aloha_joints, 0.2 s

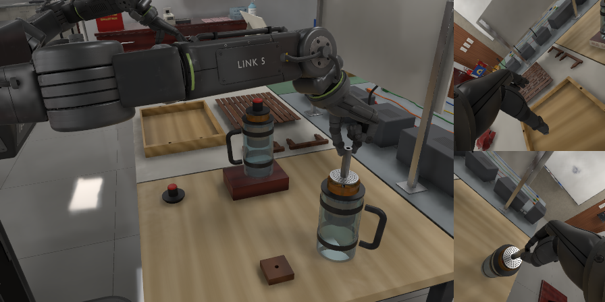R joints 103 40 -107 59 91 -52 21, 705 -312 1034, 0 0 -100, 100 2 0, 2, tips 13 29 104, 13 51 105, 6 37 58, -8 34 51, -18 34 46. L joints 138 83 -123 121 79 -70 40, 468 347 1082, 0 0 -100, -100 0 0, 81, tips 13 10 103, 18 -89 104, 3 -90 105, -11 -90 102, -24 -88 86. Torso joints 709. Base. Camera 391 -799 1328, 18 87 -47, 97 -23 -5
[2.404, 1.443, -2.141, 2.112, 1.385, -1.230, 0.694, 1.00, 0.013, 0.010, 0.103, 0.018, -0.089, 0.104, 0.003, -0.090, 0.105, -0.011, -0.090, 0.102, -0.024, -0.088, 0.086, 1.799, 0.699, -1.873, 1.033, 1.582, -0.910, 0.367, 0.03, 0.013, 0.029, 0.104, 0.013, 0.051, 0.105, 0.006, 0.037, 0.058, -0.008, 0.034, 0.051, -0.018, 0.034, 0.046, 0.709, 0.000, 0.000, 0.000]

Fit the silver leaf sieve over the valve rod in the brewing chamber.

[2.404, 1.444, -2.141, 2.112, 1.385, -1.230, 0.694, 1.00, 0.013, 0.010, 0.103, 0.018, -0.089, 0.104, 0.003, -0.090, 0.105, -0.011, -0.090, 0.102, -0.024, -0.088, 0.086, 1.786, 0.700, -1.878, 1.037, 1.576, -0.894, 0.374, 0.01, 0.013, 0.034, 0.103, 0.014, 0.046, 0.104, 0.006, 0.037, 0.059, -0.008, 0.034, 0.051, -0.017, 0.034, 0.046, 0.709, 0.000, 0.000, 0.000]
